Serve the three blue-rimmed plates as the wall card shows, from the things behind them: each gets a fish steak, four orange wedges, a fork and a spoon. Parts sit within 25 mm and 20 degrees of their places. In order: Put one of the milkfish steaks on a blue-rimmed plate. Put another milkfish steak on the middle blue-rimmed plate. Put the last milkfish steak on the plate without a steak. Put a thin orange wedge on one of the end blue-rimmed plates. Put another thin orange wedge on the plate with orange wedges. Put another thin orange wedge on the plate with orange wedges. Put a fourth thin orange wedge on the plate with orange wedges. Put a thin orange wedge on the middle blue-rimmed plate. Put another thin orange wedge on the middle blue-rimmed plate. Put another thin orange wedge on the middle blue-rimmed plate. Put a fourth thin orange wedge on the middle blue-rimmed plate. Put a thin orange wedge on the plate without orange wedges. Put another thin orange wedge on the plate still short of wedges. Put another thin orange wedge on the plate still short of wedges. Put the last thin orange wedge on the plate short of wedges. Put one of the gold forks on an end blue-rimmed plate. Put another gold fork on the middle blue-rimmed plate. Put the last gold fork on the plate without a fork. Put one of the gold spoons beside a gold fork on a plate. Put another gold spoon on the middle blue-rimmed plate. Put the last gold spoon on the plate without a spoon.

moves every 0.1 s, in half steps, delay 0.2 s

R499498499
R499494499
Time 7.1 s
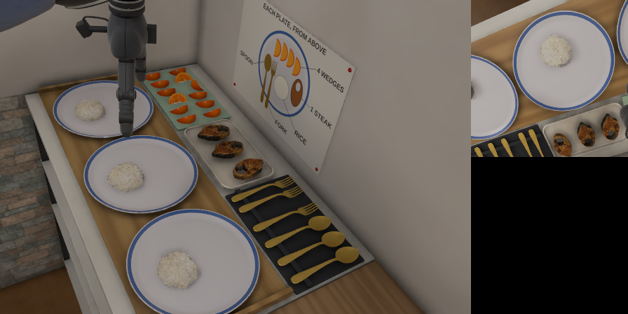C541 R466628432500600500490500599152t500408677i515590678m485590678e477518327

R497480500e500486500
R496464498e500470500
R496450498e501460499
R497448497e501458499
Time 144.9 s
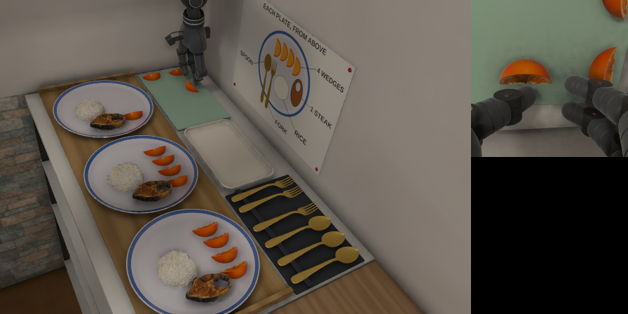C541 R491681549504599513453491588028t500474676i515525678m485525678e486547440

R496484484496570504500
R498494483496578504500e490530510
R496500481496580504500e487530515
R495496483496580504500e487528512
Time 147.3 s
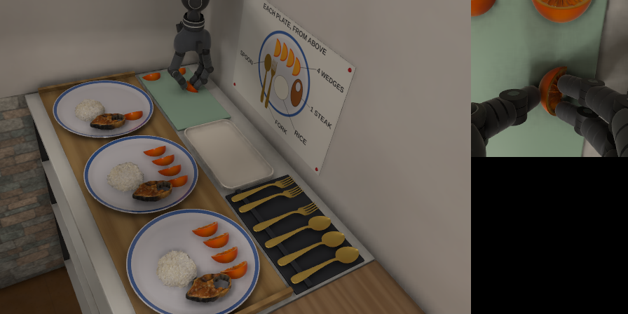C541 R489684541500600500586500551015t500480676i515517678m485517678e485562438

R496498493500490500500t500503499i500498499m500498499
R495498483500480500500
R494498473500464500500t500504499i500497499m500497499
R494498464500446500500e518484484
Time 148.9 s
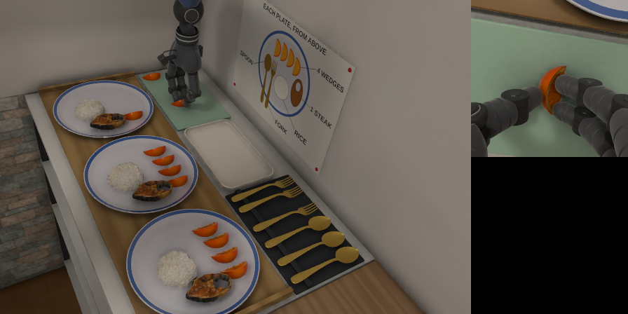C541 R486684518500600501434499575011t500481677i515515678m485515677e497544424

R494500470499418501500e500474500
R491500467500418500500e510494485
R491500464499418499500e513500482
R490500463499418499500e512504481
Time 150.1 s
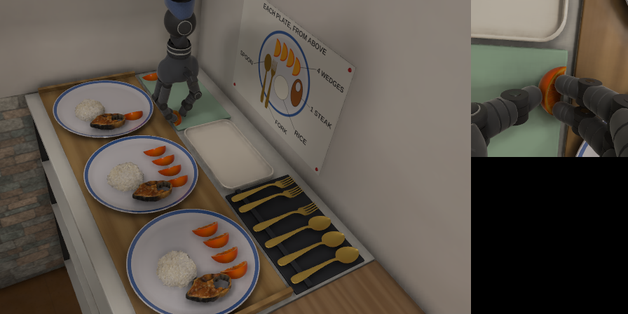C541 R483684501500600500414500448011t500481677i515515678m485514677e503535414

R493500495506502489500t500503499i500498499m500499500e506518489
R489502494511502479500t500499500i500503500m500503501
R486504491515502475500t500495500i500508501m500508501e509524483
R488504492514502476500t500495500i500509501m500509501e506524489
R492502497509500486500t500496499i500508500m500508500e502514496
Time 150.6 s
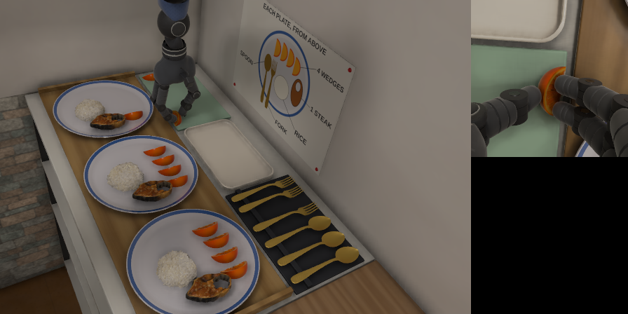C541 R483684500507600504415508449013t500479677i515515677m485515678e504536412

R494500503505500493500m500507500
Rt500499500i500506501m500507501
R494500500i500505501m500507501
Rt500503501i500500502m500501502
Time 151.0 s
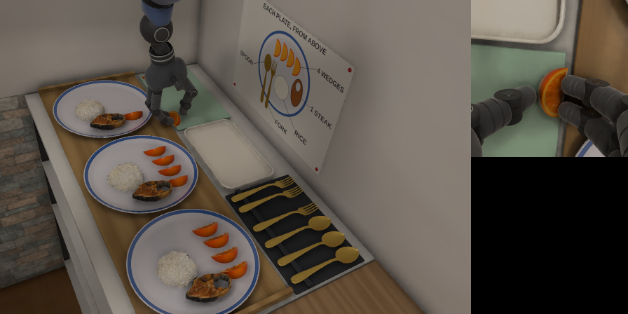C541 R482684499518598510416521449024t500474676i515522677m485521677e505538411

Rt500505500i500498501m500499501
R494500503t500506500m500498501
Rt500506500i500496501m500497501
Rt500505500m500497501
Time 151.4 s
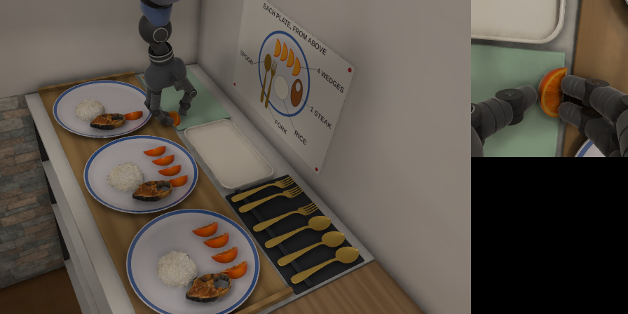C541 R482684499518598510416521449021t500476677i515521677m485520677e505538411

Rt500502499i500501500m500501500
R497498503t500504498i500499499m500499499
R497492503t500505497i500497498m500498498
R497480503t500505498m500497499
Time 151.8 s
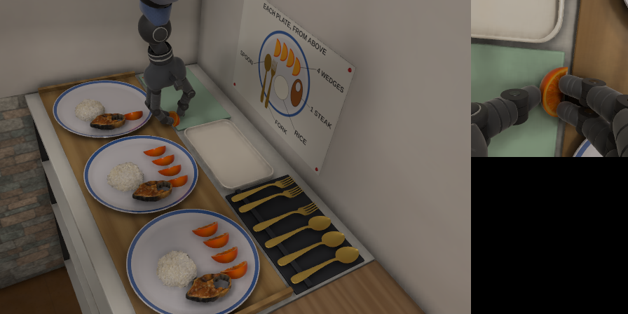C541 R481684499518598510416521449016t500480677i515519678m485519678e505538411

R496464501i500496499m500496499
R497454500
R499468499
R497488500
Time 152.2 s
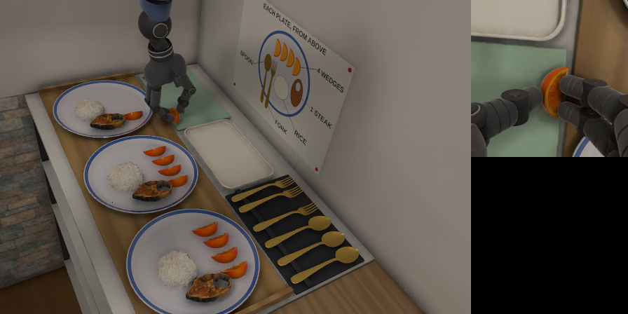C541 R481681500518598511416521450015t500482676i515519678m485520678e505536410

R497498500
hold
R497494500500502500500
R490482501500510500500
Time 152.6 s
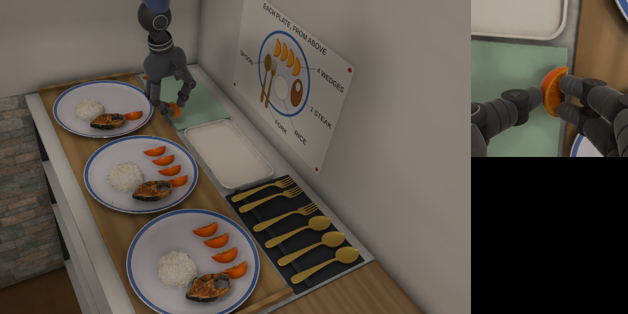C541 R481677500518598511416521450015t500482676i515519678m485519678e506534409

R480470502500522500500
R464470506500546500500
R450478511500568500500
R443488512499578499500
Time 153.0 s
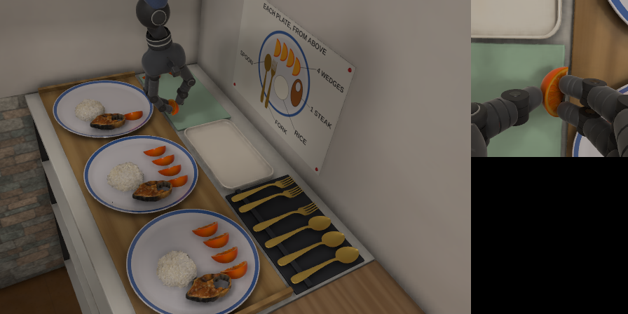C541 R480674500519598509412521457015t500482676i515519678m485519678e505533410

R441494513499582499500e462516571
R441496513499586499500
R437498512500588500500e461526564
R439504510500586500500e458500563
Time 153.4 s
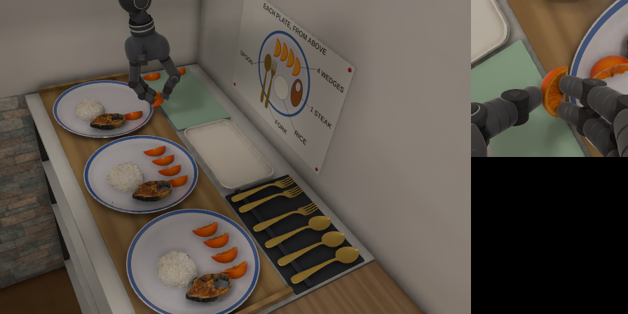C541 R469671502521598498403521510015t500482676i515519678m485519678e499536422

R444506511500580500500
R453518511500570500500t500503500m500495499
R462540506499558501500
R477544505499536501500
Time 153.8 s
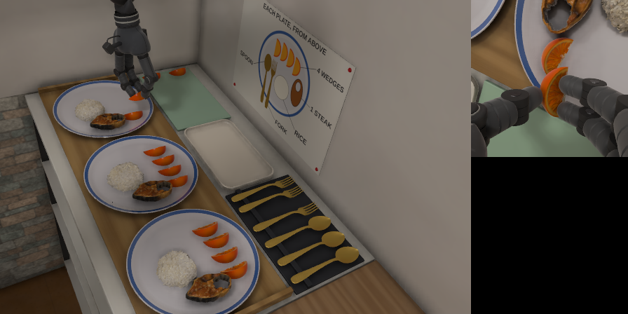C541 R457672505516598486428521567015t500482676i515519678m485519678e491538435

R487540501500514500500e469466540
R494524500
hold
hold
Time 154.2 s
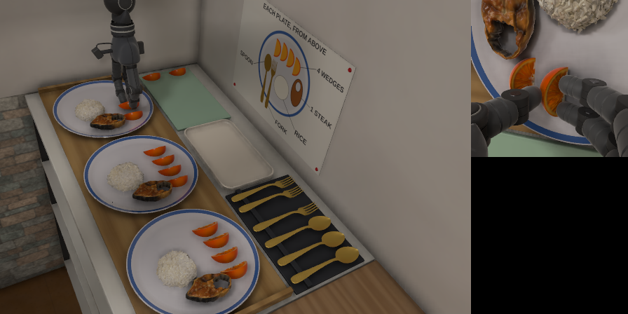C541 R451682506510598481451522584015t500481677i515519678m485519678e485543441

hold
hold
hold
Rt500502499i500498499m500498499
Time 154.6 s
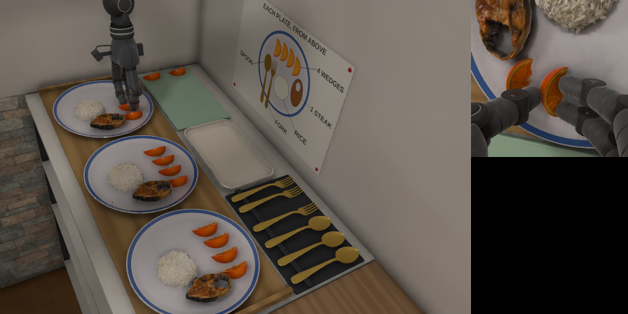C541 R451682506511598482450521584015t500481677i515519678m485519678e485540442

R496494498t500501500i500499500m500499500
Rt500499500i500501500m500501500
R499496499t500497500i500503500m500503500
Rt500496500i500504500m500504500
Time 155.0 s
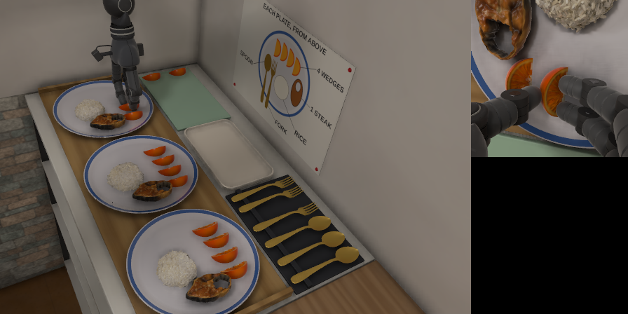C541 R451682506511598482450521584016t500480677i515519678m485519678e485540442

Rt500494500i500505500m500505500
Rt500496500i500503500m500503500
hold
R497494500t500500499
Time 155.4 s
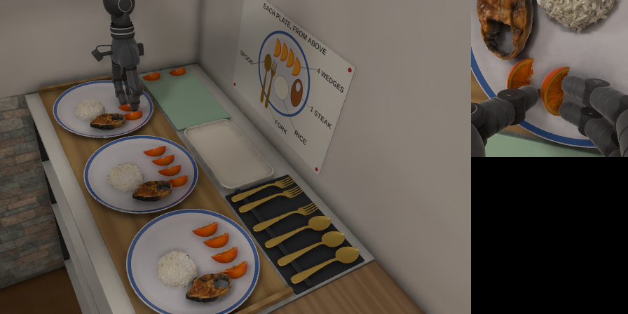C541 R451682506511598482450521584024t500476677i515523678m485522678e485540442

R499478501500498500500
R497458506501492499500
R496448523506466500500
R497452541510440502500e499450501
